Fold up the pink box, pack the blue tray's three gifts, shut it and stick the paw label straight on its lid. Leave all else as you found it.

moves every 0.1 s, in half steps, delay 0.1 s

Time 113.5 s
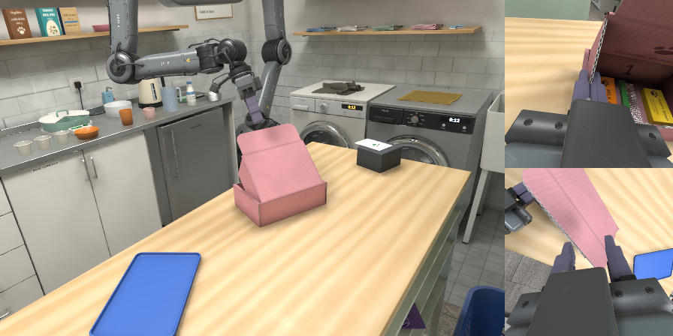C524 R510578503528591469510465407060e409540543 L542620513547527416412500452005e529542611

R534500479501472523500
R529508480501472521500
R525516481500474518500
R521520482500478518500
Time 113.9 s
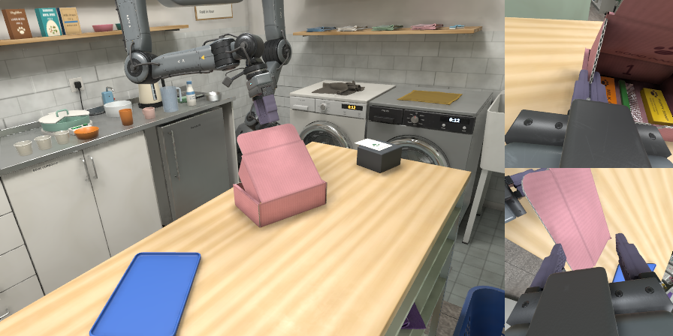C524 R517580498518595475537470412075e423540541 L542620513547527416412500452005e529542611

R516518485501484515500
R510510494501490506500
hold
hold
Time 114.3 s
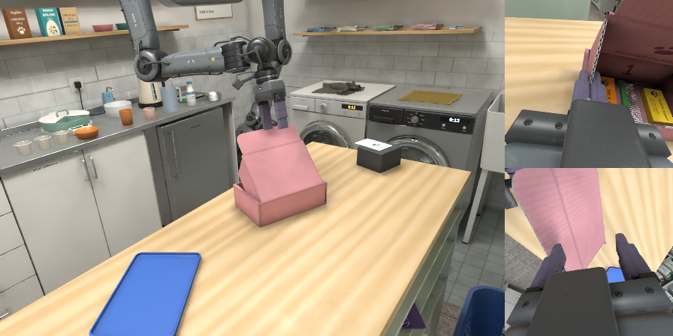C524 R520582496514596476547473416075e428539540 L542620513547527416412500452005e529542611

hold
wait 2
R499500498
hold
hold
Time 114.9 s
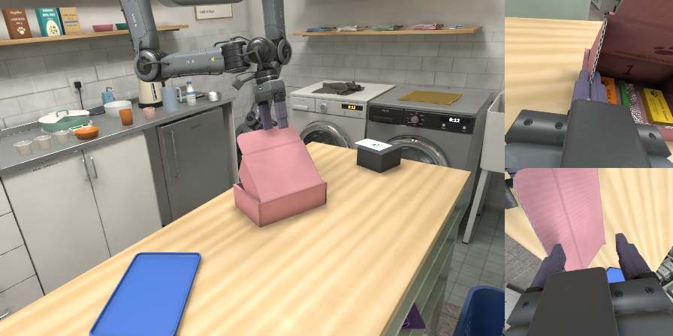C524 R520582496514596476546473416075e427539540 L542620513547527416412500452005e529542611

hold
R494510507500502500500
R489520514
R485526519501500502500
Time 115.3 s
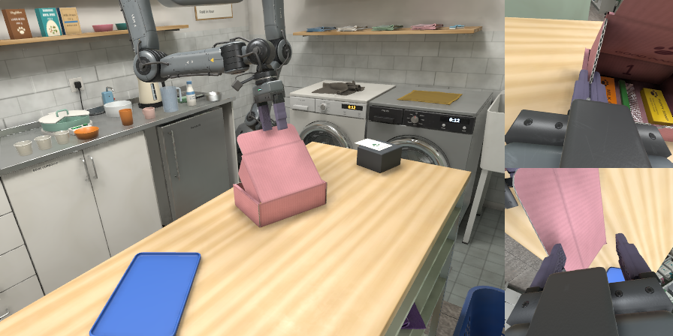C524 R518584497513596476546473415075e426539540 L542620513546527416412500452005e529542611

R489530522505500503500
R486542523509500506500
R489552522511500507500
R493560513511500507500
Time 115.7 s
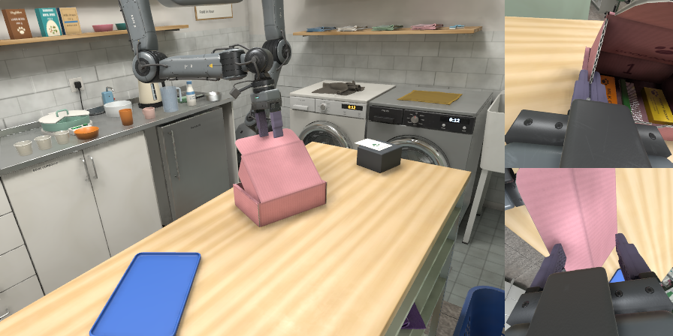C524 R516592501510598482546479414075e426540544 L542620513546527416412500452005e529542611

R500564502509500504500
R504560493509500504500
R507554489509500506500
R510546484509500506500
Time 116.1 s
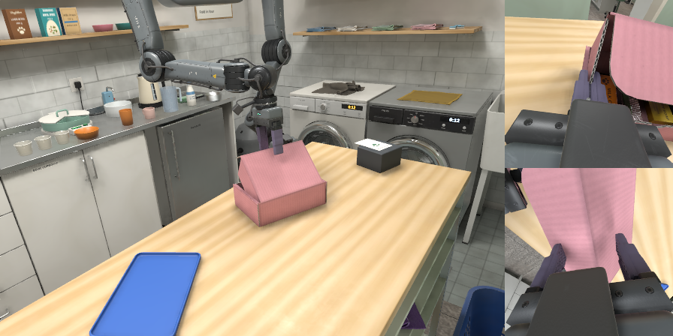C524 R516604501506599489547488413075e432539545 L542620513546528416412500452005e529542611

R514538477507500504500 L500498500
R512530476505500503500
R511526478505500503500
R508516485
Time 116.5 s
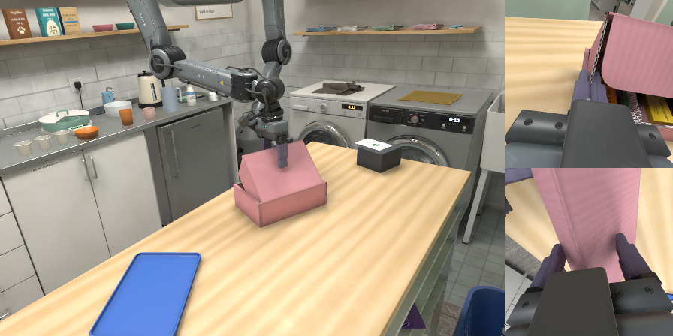C524 R519611496502600495547495412076e440536541 L542620513547527416412500452005e529542611

hold
hold
R500502500498500500497 L498500501500500500510
R500502500498500500496 L498500501500500500508
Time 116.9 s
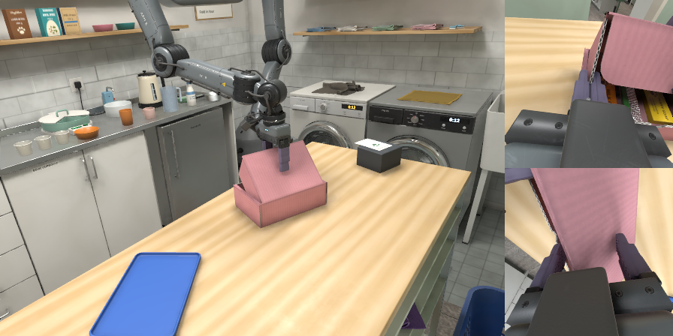C524 R519612495502600496548495412076e441536541 L542620513547527416413500452005e529542611

R500502498498500500509
R500502500500500500500
hold
hold
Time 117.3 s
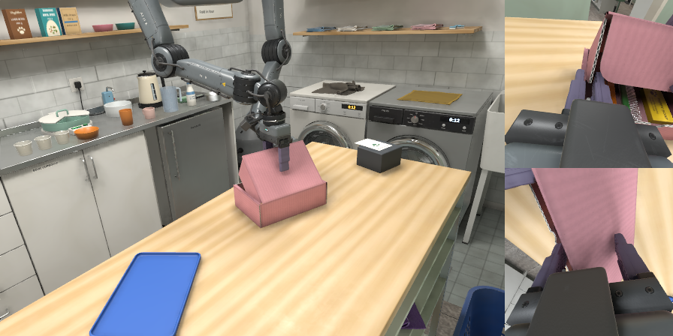C524 R519612495502600495548494412073e441536541 L541620513547527416412500452013e529542611

L501500502
L494496515
L489492530
L487490540
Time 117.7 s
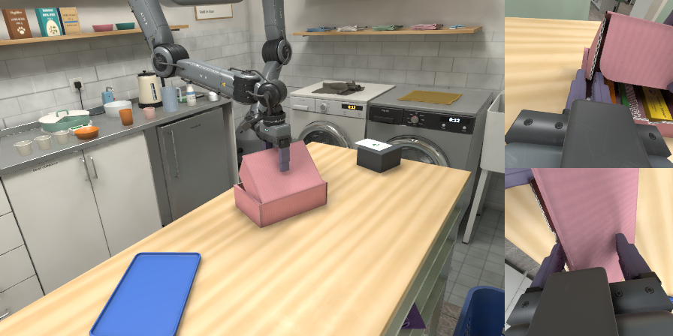C524 R519612495502600495548495412075e441536541 L540619516546527416412500452013e530542614

L489488538
L506494545
L527496551502500500512e542492541
R500508502499500498500 L543494543513500507500
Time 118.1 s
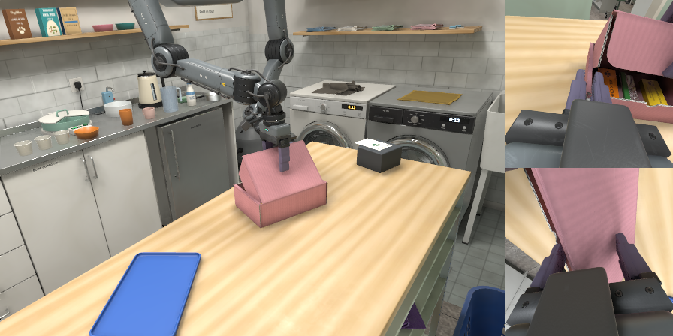C524 R519612495503600495548494412075e441536541 L542617528546530417412500452013e536541623

R498516501 L553486529522500513500
R497522505498500500500 L556482523525500514500
R494524507 L552482524527500515500
R493524511 L544484521525502514500
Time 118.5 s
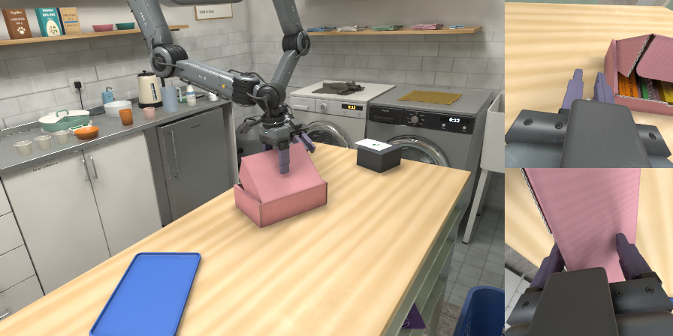C524 R519615496504600493548492413076e440536541 L554613533542550424413500451025e555534634

R491524512 L539486517520502511500
R491522512 L522492509511500507500
R491520512 L505498503
R491522514505500503500
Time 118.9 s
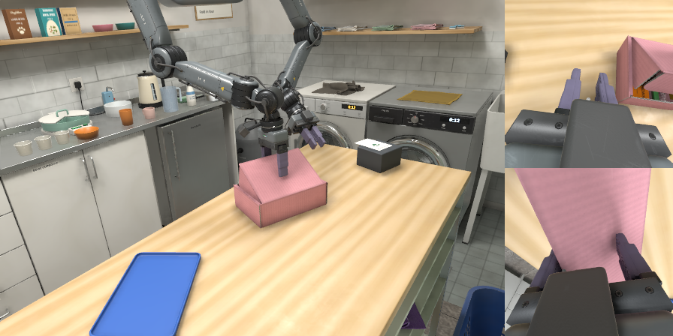C524 R518618497504600492548491413076e439537542 L558612534539557428412500452025e563530638

R490524516507500504508 L500500502
R490526516509500504500
R490528516511500507510
R491530512511500507500
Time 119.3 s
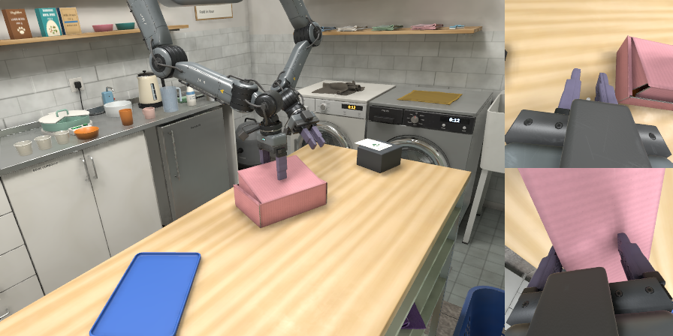C524 R517622500502600496548495412088e440536542 L558612535540557428412500452025e563530638

R494524507509500504500
R496518507507500504500
R497514505507500504500
hold
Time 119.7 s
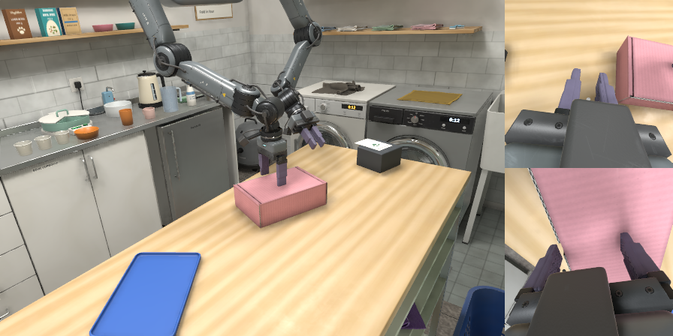C524 R516625500500600500548500412088e443535541 L558612535540557428412500452025e563530638

hold
hold
R490484498 L506480508
R483464492501502502460 L515460516500498502511e531476517
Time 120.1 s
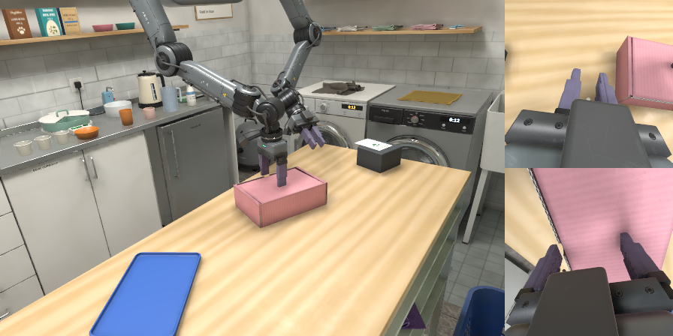C524 R516624500500600501548501412088e443535541 L559610535540557428412500452025e564529639

R486456482501512502460 L521460525494494507500
R490460479500524500460 L524468528489490514500
R490470479500532500500 L525478535483486521500
R490478481500536500500 L524486538480484522500
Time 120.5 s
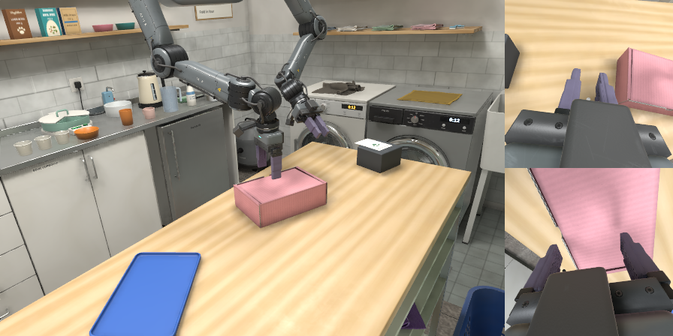C524 R513615496500600501534501406075e440537543 L564603541539555427417487446036e570523645

R494480480500538500460 L524490538480482524500
R492482480500538500473 L525492541478482524500
R493484478500538502500 L527494543478482524500
R491484477500538502500 L527494543480482524500
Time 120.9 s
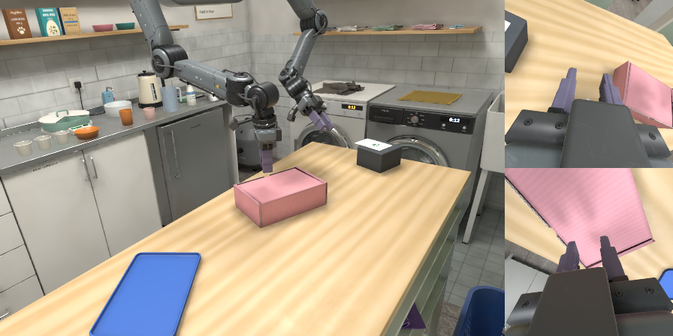C524 R511611492500600502505502400034e440536543 L569601550540551424429464439036e572518652

R493482476498538500500 L527494543480482522500
R493484476498538500500 L527494543480482522500
R491484477500538502500 L525494543480482524500
R491482475500538500500 L527494541480482524500e508482518
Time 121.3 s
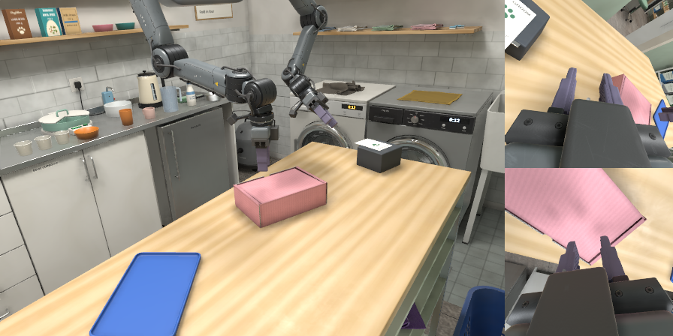C524 R509608486500600501476501403034e441536542 L575600560541547422446443438036e573514658

R492484473500538500500 L527494543480482524500
R491484475500538502500 L526494545480482524500
R493484478500538502500 L529494544480482522500
R491484475498538500500 L527494543480482522500
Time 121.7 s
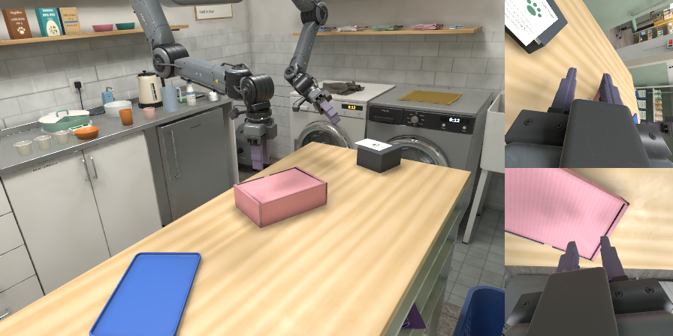C524 R507604481500600501449501414034e442536541 L581598570544542421467426442036e574510663

R491484475498538500500 L527494543478482524500
R491484475500536500500 L527494543478482524500
R493484476500536500500 L529494544480482522500
R491482477500538502500 L527494543480482522500
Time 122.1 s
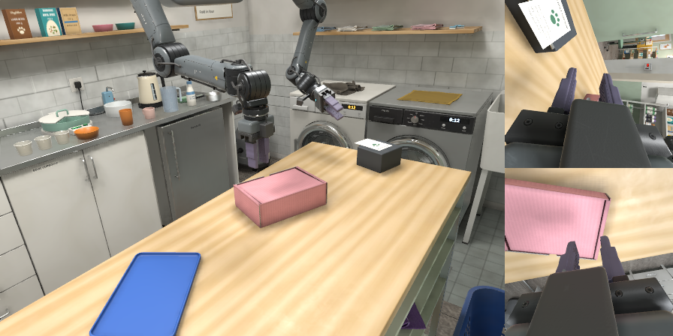C524 R505600475501600500424501435034e443535539 L588596580548538421491412453036e573507667

R491482477500538502500 L527496541480482524500
R493484478500536500500 L526498539480482524500
R495492486500522500500 L527502533480482524500e495500505
L525508524480482522500e494506501
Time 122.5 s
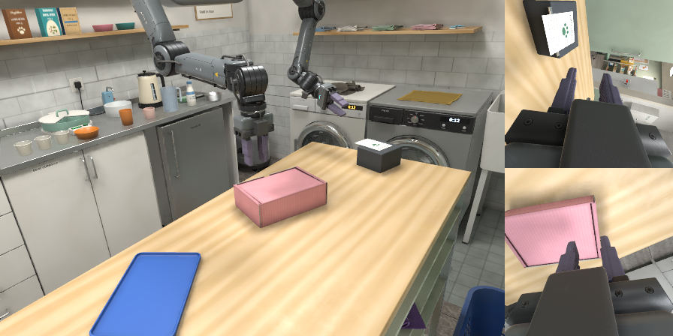C524 R504597471500600500412500452034e444534536 L594597588552535422514407467036e572505669

L526516510487488513500
L525526500494494507500
L523530489
L518530484
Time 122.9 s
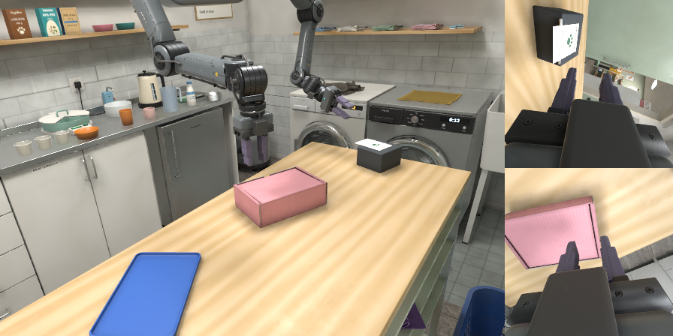C524 R504597471500600500412500452034e444534536 L599602588554534423520406472036e570509668

L511518488
L503506497
L500500500
hold
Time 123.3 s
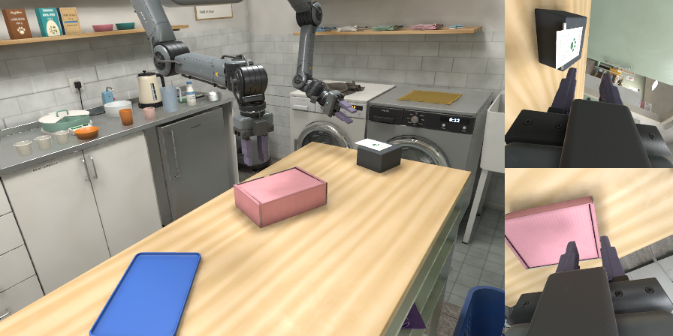C524 R504597471500600500412500452034e444534536 L600604586554534423520406472036e569511666

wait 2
R500504500 L500504500
R500516500e506514499 L500518500e500518498
R500534500e506532499 L500534500e500534498
R500546500e504542501 L500546500e498546500
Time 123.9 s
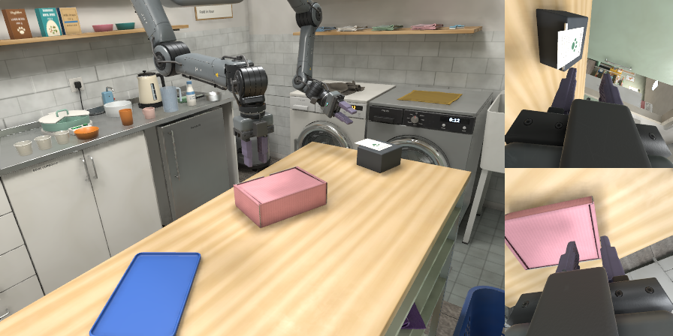C524 R504600471500600500412500452034e445537536 L600607586554534423520406472036e569515666

R498550500e502542500 L500550502e494548499
R500548498e502542500 L500548500e497548497
R500542500e500542500 L500542500e500542500
R500528500e496542499 L500530500e507532504
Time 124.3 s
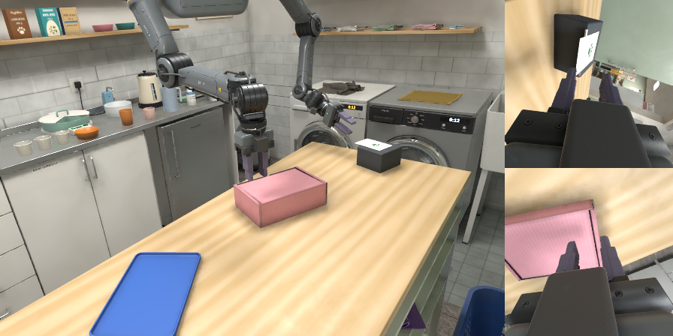C524 R504611471500600500412500452034e445546536 L600617587554534423519406472036e568525666

R500514500e494526499 Le507516504
Re498508500
hold
hold
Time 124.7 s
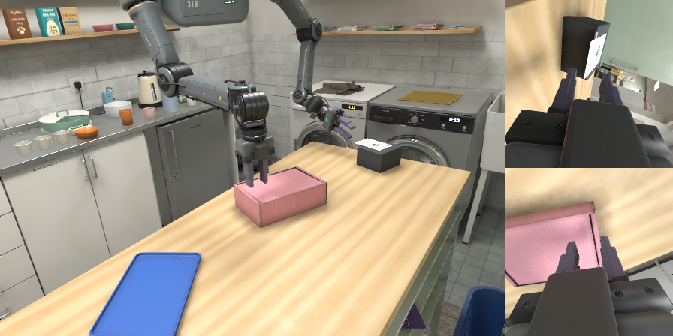C524 R504613471500600500412500452034e444549536 L600620587554534423519406472036e569527666

hold
L509508486
L519516472
L525516465
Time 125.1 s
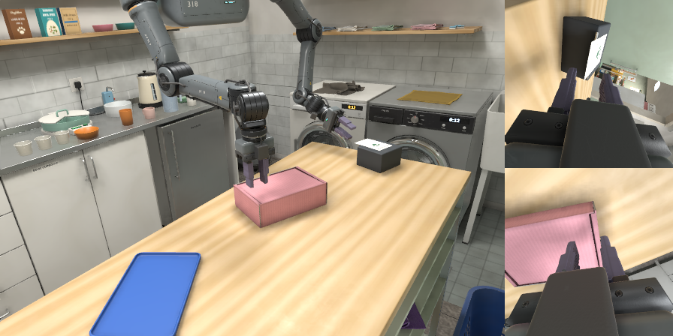C524 R504613471500600500412500452034e444549536 L601621585554534423519406472036e569529664

L524512467
L521508470500502500500
L519504474
L516502477
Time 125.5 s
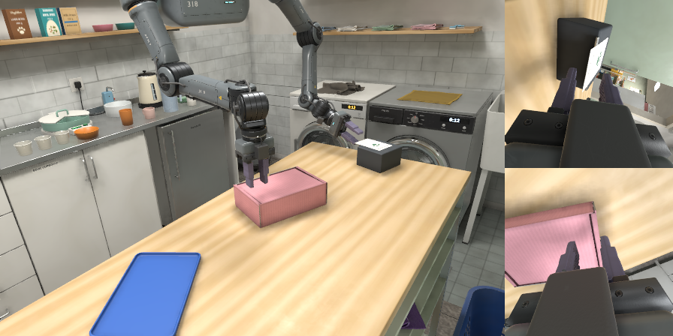C524 R504613471500600500412500452034e444549536 L606623577553534422519406472036e569532660

L512500482
hold
L502500499
hold
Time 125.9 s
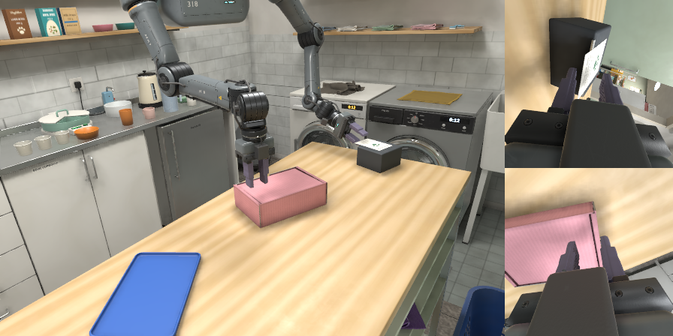C524 R504613471500600500412500452034e444549536 L608623575553534422519406472036e570532659

L500500500500500500464
hold
L500500500
hold
hold
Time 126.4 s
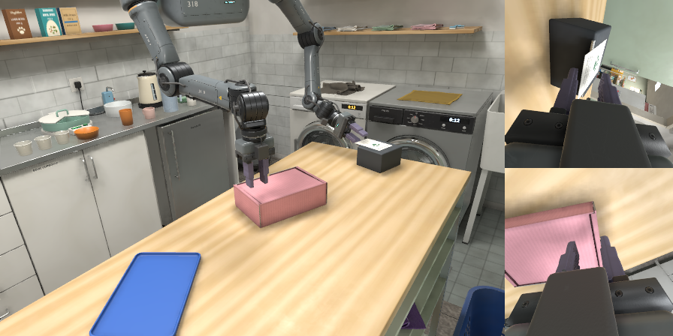C524 R504613471500600500412500452034e444549536 L608623574553534422519406472018e570532659

hold
hold
hold
L500500502
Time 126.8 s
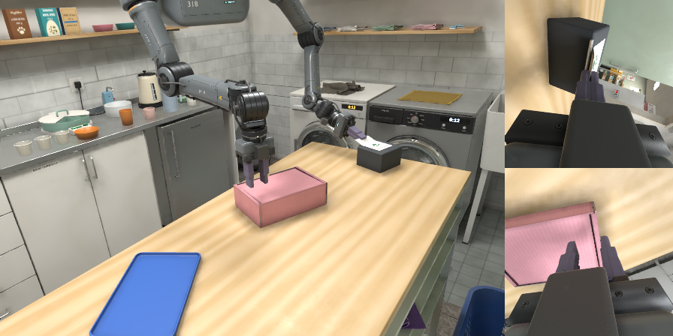C524 R504613471500600500412500452034e444549536 L609623574553533422519406473000e570532659

L500494502
L497482503
L494474509
L488466518
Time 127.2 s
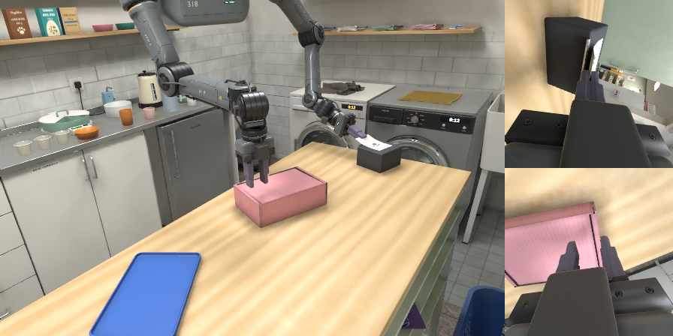C524 R504613471500600500412500452034e444549536 L608620575553534422519406472000e572529662

L485458521e522462520
L481452530e524456522
L471448545e520452527
L472460543
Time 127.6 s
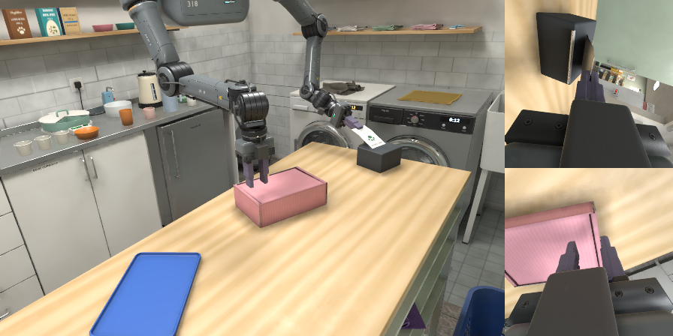C524 R504613471500600500412500452034e444549536 L604611581553534422519406472000e576519667

L485480519
L498494501
hold
hold
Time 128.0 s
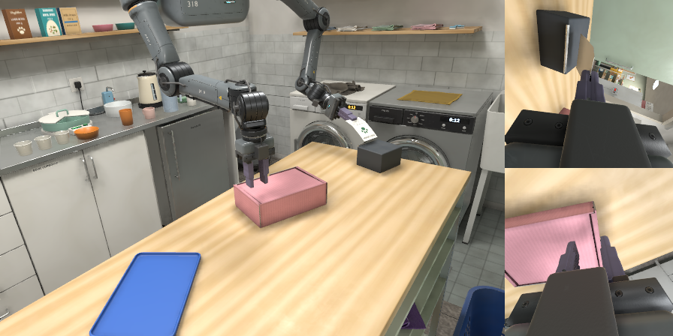C524 R504613471500600500412500452034e444549536 L601607585553534422519406472000e577517668

hold
hold
L499502498
hold
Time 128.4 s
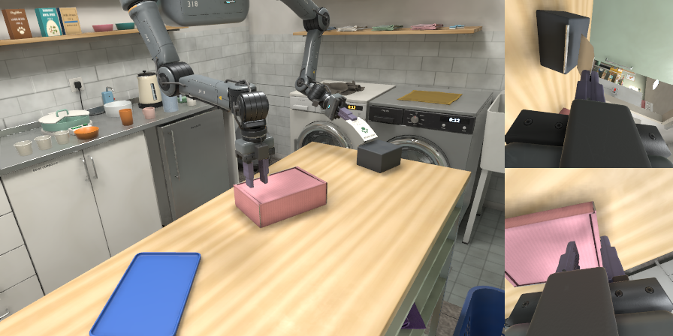C524 R504613471500600500412500452034e444549536 L601607585553534422519406472000e577517668

hold
hold
L486498482
L468498462
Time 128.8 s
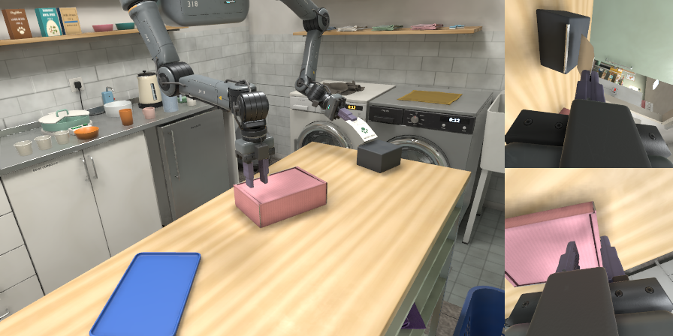C524 R504613471500600500412500452034e444549536 L601607584553534422519406472000e577518668

L450496443500502500500
L438496430
L434496423500502500500
L429494418500504500500e475546476
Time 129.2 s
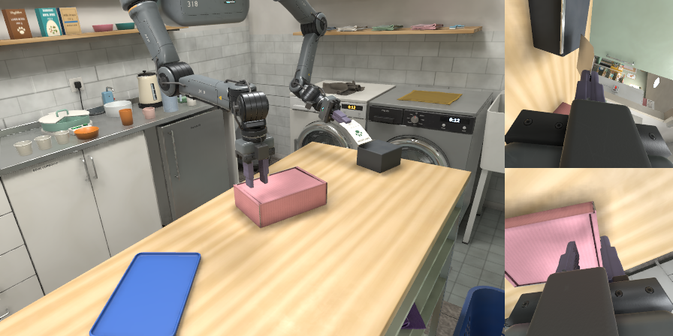C524 R504613471500600500412500452034e444549536 L588606569552534422519406472000e572525665

L429494418500504500500e472548469
L431494418500504500500e467550468
L429496418e461552464
L428496420500502500500e458552459
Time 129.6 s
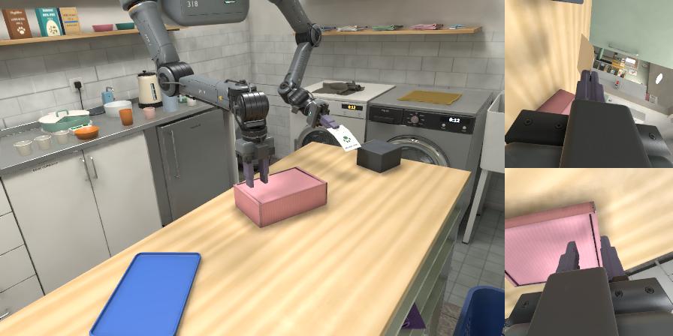C524 R504613471500600500412500452034e444549536 L574605553550534421518406471000e564537658

R500498500 L428494420500504500500
L430494420
L431494418500504500500
L427496417e450542441
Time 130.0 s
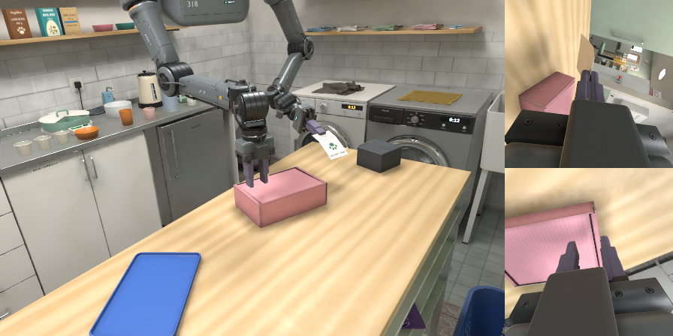C524 R504613471500600500412500452034e444549536 L558604535549534420517406471000e553548648

L428496420500502502500e449538437
L429494418500504502500e448534434
L428494420500504500500e446528434
L428496422e442524431
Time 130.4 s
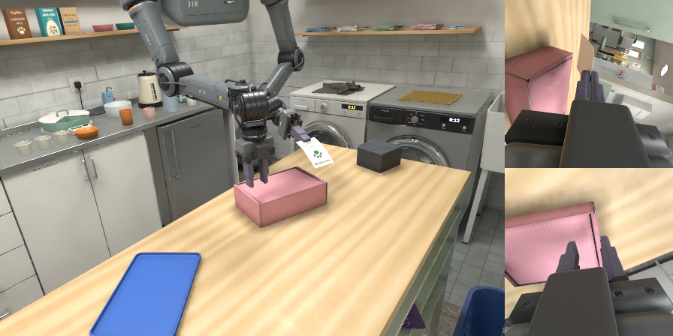C524 R504613471500600500412500452034e444549536 L540602515546534418517406470000e541555633

L425504427500502500500e436520432
L423512435e435512435
L433514453
L450514470
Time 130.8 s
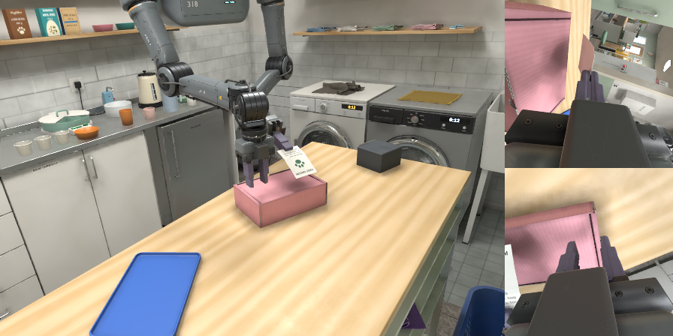C524 R504613471500600500412500452034e444549536 L526604502546534418516406470000e527558619

L465512482
L477508486
L487504493
hold
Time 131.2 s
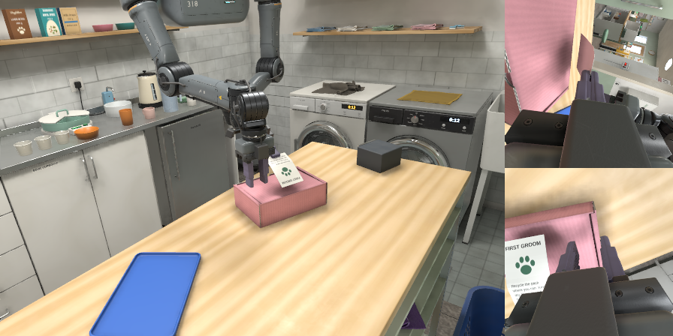C524 R504613471500600500412500452034e444549536 L519606498546534418516406470000e521558615

hold
hold
L497518505500502500500
L493532511
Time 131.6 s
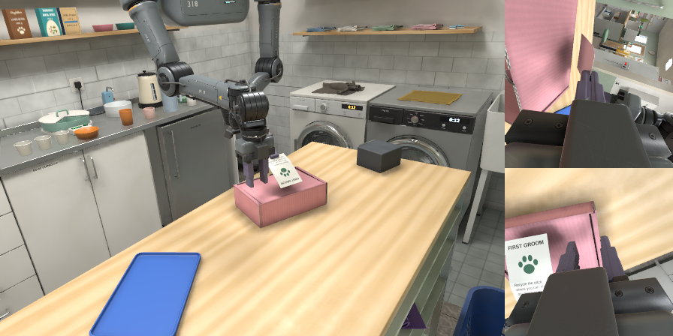C524 R504613471500600500412500452034e444549536 L518606498546534418516406470000e521558615

L494524509
Re485506501
hold
Re484506500
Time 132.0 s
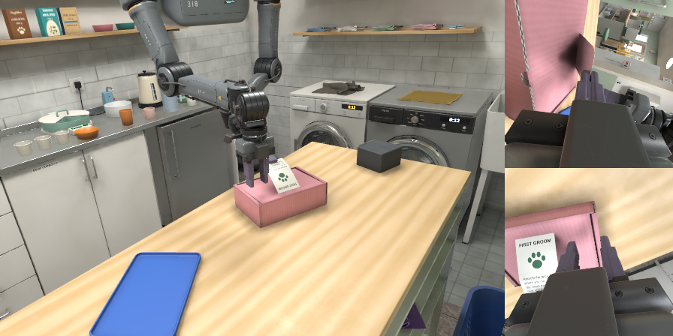C524 R504613471500600500412500452034e443550536 L517611499545534417516406470000e520558615

hold
hold
Re491502496
hold
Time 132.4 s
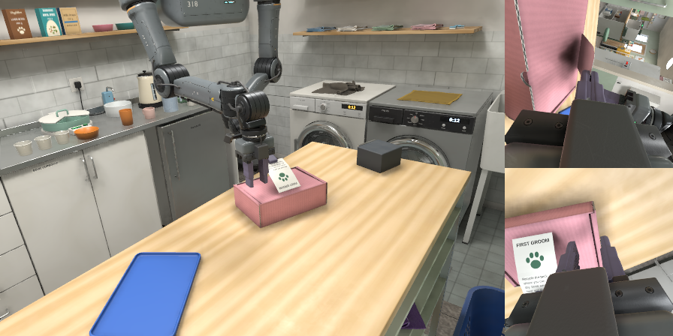C524 R504613471500600500412500452034e440551535 L518611499545534417516406470000e520558615

Re492498490
R511502507 L500504502
R527506515 L500510502
R549512528 L499518506
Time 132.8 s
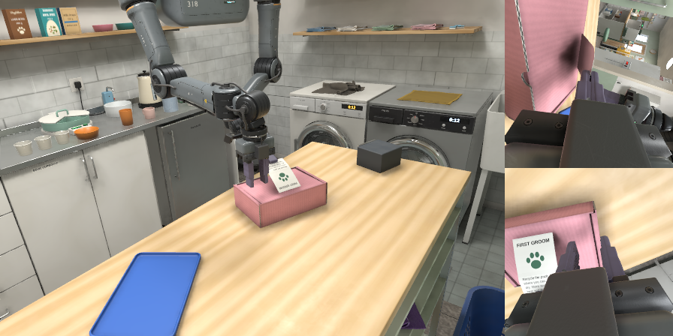C524 R505614472500600500412500452034e441550534 L517611499545534417516406470000e520558615

R565516538 L496522509
R569522541 L493526511e497500495
R567530540 L493530511
R552530531 L496528507
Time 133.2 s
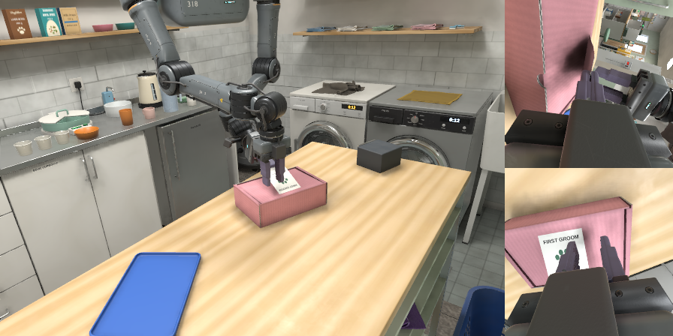C524 R519618480500600500412500452034e449547533 L516616501545534417516406470000e518558614

R534524520 L497524505
R517518508 L497516503
R505514503
R500512500
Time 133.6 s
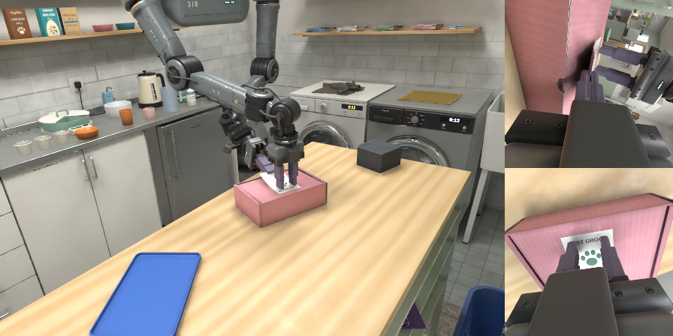C524 R526623484500600500412500452034e453544532 L516621502545534417516406470000e517558613

R498512500 L500500500500500500514
R500508500
R500506500
hold
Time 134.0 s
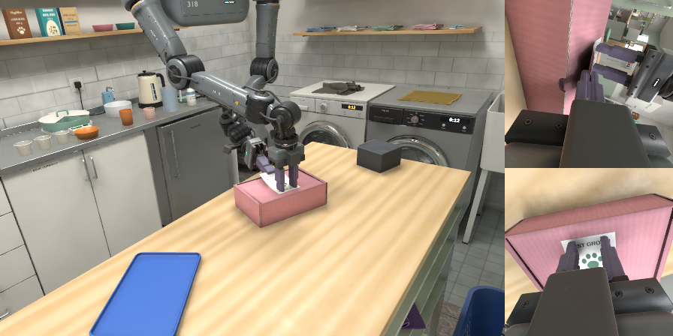C524 R526625484500600500412500452034e454544532 L516621502545534417516406470001e517558613

hold
hold
hold
L499500504
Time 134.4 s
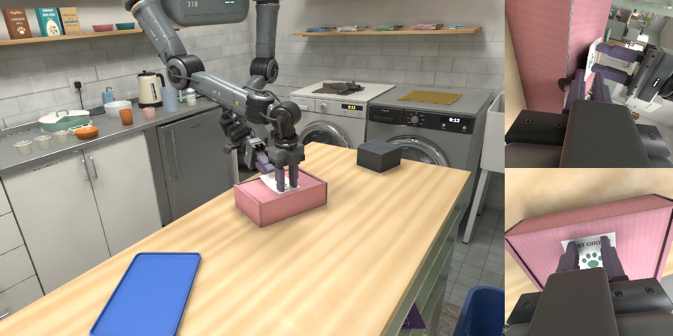C524 R526625484500600500412500452034e454544532 L516621502545534417516406470014e517558613

L495500511
L492500517
L490500518
L489500522
